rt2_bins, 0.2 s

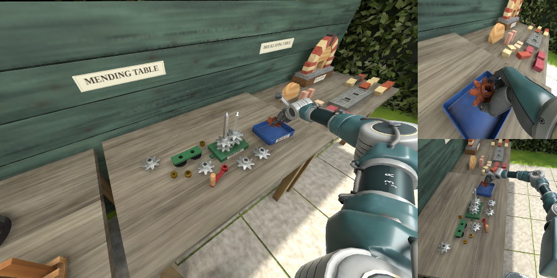R 617 -637 80, 37 20 -91, 48 -88 1, 31, tips 15 16 124, 15 80 125, 7 45 62, -10 42 56, -22 42 51. Base. Head -23 42. Camera 130 -39 576, 68 -28 -68, -39 -92 0

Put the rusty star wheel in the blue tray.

0 127 127 114 128 128 128 212 128 128 128 128 128 128 128 128 128 128 128 128 128 128 128 128 128 128 128 128
